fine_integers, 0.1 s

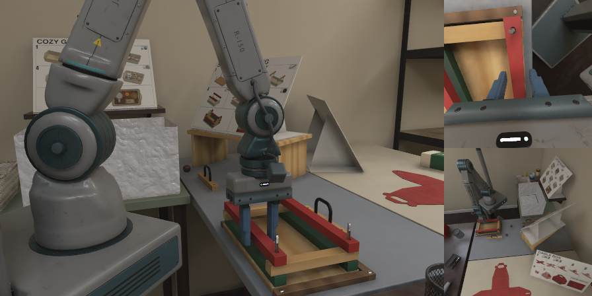R 245 -248 61, 0 0 -100, -72 69 0, 40. Base. Camera -311 -479 350, 86 47 -20, 48 -88 -2
24496,-24780,6126,12311,-28851,41,3997,0,0,0

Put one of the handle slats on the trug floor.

24496,-24786,6418,12320,-28855,16,3997,2,-1,-3
